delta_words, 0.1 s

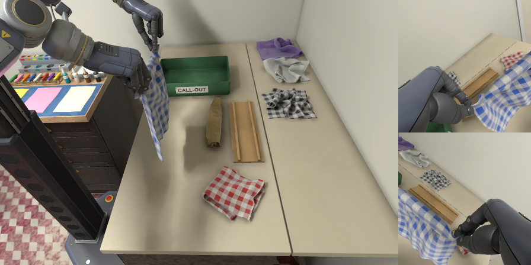R -167 317 490, 10 98 18, 98 -13 17, 0, tips 14 42 125, 24 50 126, 7 52 125, -11 43 55, -22 42 51. L -157 317 709, 9 98 -19, -95 14 26, 0, tips 15 -38 126, 17 -52 126, 7 -45 63, -11 -43 56, -22 -42 50. Base. Camera 641, -5 70 72, 100 7 0

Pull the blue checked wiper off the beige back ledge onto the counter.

R right 0t503521492i496488495m499491496r500500500l501500500 L right 0t502476491i504519492m500500500r500499499l500500500 B500500500
